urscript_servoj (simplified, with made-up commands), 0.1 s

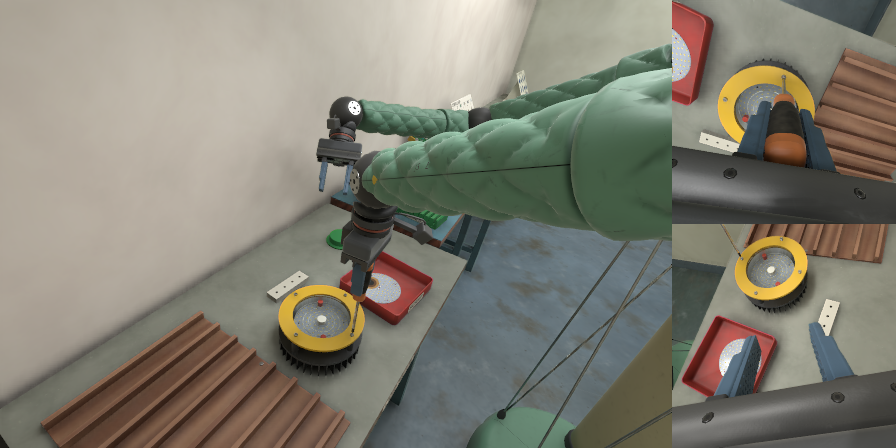R joints 43 45 -43 91 96 -72 -57, 834 -241 264, 7 71 -70, 99 -10 0, 50. L joints 96 28 -120 99 91 -63 -137, 769 63 228, 0 1 -100, 45 89 0, 27. Torso joints 885. Base. Camera 841 551 658, -2 -85 -53, -100 -3 9
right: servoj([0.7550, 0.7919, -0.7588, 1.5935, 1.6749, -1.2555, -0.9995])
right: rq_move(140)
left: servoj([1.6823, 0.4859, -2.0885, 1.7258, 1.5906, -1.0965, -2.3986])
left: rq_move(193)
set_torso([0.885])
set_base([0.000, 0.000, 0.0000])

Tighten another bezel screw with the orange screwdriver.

right: servoj([0.7581, 0.7933, -0.7577, 1.5961, 1.6763, -1.2581, -0.9958])
left: servoj([1.6966, 0.4829, -2.0985, 1.7276, 1.6073, -1.0926, -1.9493])
left: rq_move(254)
set_torso([0.882])
